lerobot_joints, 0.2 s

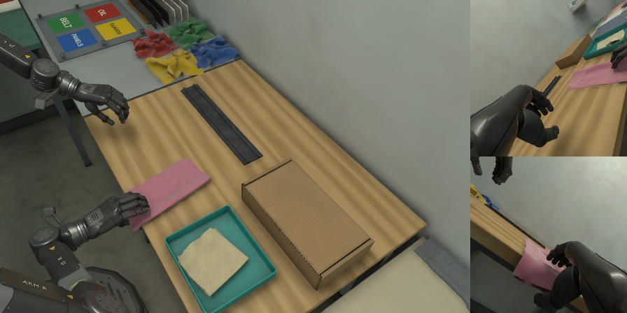R joints 40 28 -111 111 -51 -96 108, 356 -51 -4, 71 3 -70, 70 4 71, 67, tips 15 6 125, 21 88 126, 4 88 125, -12 88 122, -27 91 109. L joints 86 71 -120 120 -13 -12 90, 429 205 97, 32 -26 -91, -70 58 -41, 28, tips 15 -25 124, 21 -68 126, 4 -69 125, -13 -69 122, -28 -71 109. Torso joints 367. Base. Camera 298 -649 841, 36 55 -76, 84 -54 0
{"right_j1.pos": 39.6, "right_j2.pos": 27.7, "right_j3.pos": -111.1, "right_j4.pos": 110.6, "right_j5.pos": -51.0, "right_j6.pos": -96.4, "right_j7.pos": 107.7, "right_grip.pos": 70, "right_thumb_x.pos": 14.7, "right_thumb_y.pos": 5.7, "right_thumb_z.pos": 124.5, "right_index_x.pos": 21.0, "right_index_y.pos": 88.3, "right_index_z.pos": 125.6, "right_middle_x.pos": 4.0, "right_middle_y.pos": 87.9, "right_middle_z.pos": 125.2, "right_ring_x.pos": -12.4, "right_ring_y.pos": 88.5, "right_ring_z.pos": 122.0, "right_little_x.pos": -27.4, "right_little_y.pos": 90.5, "right_little_z.pos": 108.7, "left_j1.pos": 86.0, "left_j2.pos": 71.4, "left_j3.pos": -119.5, "left_j4.pos": 119.6, "left_j5.pos": -12.6, "left_j6.pos": -12.0, "left_j7.pos": 89.6, "left_grip.pos": 30, "left_thumb_x.pos": 14.9, "left_thumb_y.pos": -25.0, "left_thumb_z.pos": 124.4, "left_index_x.pos": 21.2, "left_index_y.pos": -68.2, "left_index_z.pos": 125.5, "left_middle_x.pos": 4.2, "left_middle_y.pos": -68.7, "left_middle_z.pos": 125.3, "left_ring_x.pos": -12.7, "left_ring_y.pos": -68.8, "left_ring_z.pos": 121.9, "left_little_x.pos": -27.5, "left_little_y.pos": -71.1, "left_little_z.pos": 109.1, "t1.pos": 367.0, "forward.pos": 0.0, "left.pos": 0.0, "turn_left.pos": 0.0}

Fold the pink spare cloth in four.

{"right_j1.pos": 40.2, "right_j2.pos": 27.8, "right_j3.pos": -110.2, "right_j4.pos": 109.9, "right_j5.pos": -50.1, "right_j6.pos": -95.0, "right_j7.pos": 107.9, "right_grip.pos": 70, "right_thumb_x.pos": 14.8, "right_thumb_y.pos": 5.4, "right_thumb_z.pos": 124.5, "right_index_x.pos": 21.0, "right_index_y.pos": 87.4, "right_index_z.pos": 125.6, "right_middle_x.pos": 4.0, "right_middle_y.pos": 88.2, "right_middle_z.pos": 125.2, "right_ring_x.pos": -12.4, "right_ring_y.pos": 88.7, "right_ring_z.pos": 122.0, "right_little_x.pos": -27.5, "right_little_y.pos": 90.9, "right_little_z.pos": 109.2, "left_j1.pos": 86.0, "left_j2.pos": 71.4, "left_j3.pos": -119.5, "left_j4.pos": 119.6, "left_j5.pos": -12.6, "left_j6.pos": -12.0, "left_j7.pos": 89.6, "left_grip.pos": 30, "left_thumb_x.pos": 14.6, "left_thumb_y.pos": -24.3, "left_thumb_z.pos": 124.4, "left_index_x.pos": 21.2, "left_index_y.pos": -68.2, "left_index_z.pos": 125.5, "left_middle_x.pos": 4.2, "left_middle_y.pos": -68.7, "left_middle_z.pos": 125.3, "left_ring_x.pos": -12.7, "left_ring_y.pos": -69.3, "left_ring_z.pos": 121.9, "left_little_x.pos": -27.7, "left_little_y.pos": -71.6, "left_little_z.pos": 109.1, "t1.pos": 367.0, "forward.pos": 0.0, "left.pos": 0.0, "turn_left.pos": 0.0}
